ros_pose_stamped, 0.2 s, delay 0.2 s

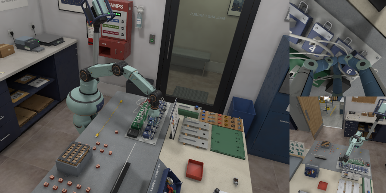R 632 -197 962, 0 0 -100, 12 -99 0, 3, tips 0 -9 146, 9 4 146, -9 4 146. Base. Camera 877 -1496 2023, -21 82 -53, 95 29 8
pose: {position: {x: 0.6318, y: -0.1971, z: 0.9620}, orientation: {x: 0.998, y: 0.061, z: 0.000, w: 0.002}}
gripper: {position: 0.0035}
thumb: {thumb_x: 0.0000, thumb_y: -0.0093, thumb_z: 0.1456}
index: {index_x: 0.0089, index_y: 0.0043, index_z: 0.1463}
middle: {middle_x: -0.0090, middle_y: 0.0043, middle_z: 0.1462}
base: {forward: 0.0000, left: 0.0000, turn_left: 0.000}

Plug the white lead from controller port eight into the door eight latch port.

pose: {position: {x: 0.6319, y: -0.1972, z: 0.9530}, orientation: {x: 0.998, y: 0.061, z: 0.000, w: 0.002}}
gripper: {position: 0.0031}
thumb: {thumb_x: 0.0000, thumb_y: -0.0086, thumb_z: 0.1459}
index: {index_x: 0.0066, index_y: 0.0042, index_z: 0.1453}
middle: {middle_x: -0.0064, middle_y: 0.0043, middle_z: 0.1454}
